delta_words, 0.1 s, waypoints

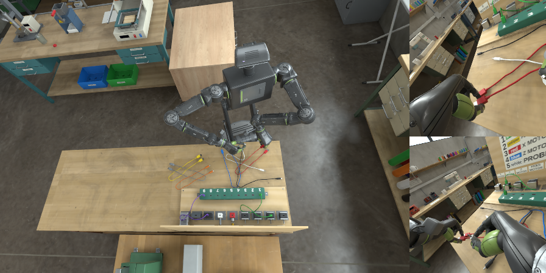R 58 1369 592, 80 48 37, 41 2 -91, 0, tips 16 37 124, 16 57 125, 7 45 63, -10 43 56, -22 42 51. L 195 1446 615, 0 100 0, -59 0 81, 2, tips 15 -35 124, 16 -61 126, 7 -44 65, -10 -41 57, -22 -41 52. Base. Camera 1492, -13 89 44, 99 15 0

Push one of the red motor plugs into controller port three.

R right 1 tipaway 0t502513496i502487495m500499500r500500500l501499501 L right 5 up 31 near 21 cw 6 tipright 1 close 2t503478491i504524490m500499498r500499499l500499499 B500500500
